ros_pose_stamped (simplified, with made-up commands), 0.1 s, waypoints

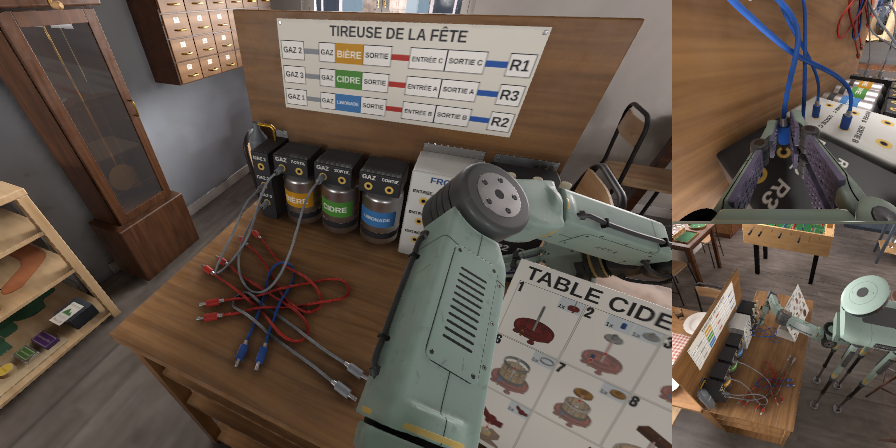R 781 -146 85, 21 72 -66, 1 67 74, 15. Base. Camera 235 33 564, 72 30 -63, 38 -92 0
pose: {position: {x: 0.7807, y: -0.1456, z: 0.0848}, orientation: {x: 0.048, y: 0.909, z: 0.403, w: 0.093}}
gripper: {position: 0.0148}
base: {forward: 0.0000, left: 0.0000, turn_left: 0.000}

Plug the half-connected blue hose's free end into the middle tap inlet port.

pose: {position: {x: 0.7885, y: -0.1461, z: 0.0850}, orientation: {x: 0.044, y: 0.910, z: 0.402, w: 0.090}}
gripper: {position: 0.0000}
base: {forward: 0.0002, left: 0.0000, turn_left: 0.000}
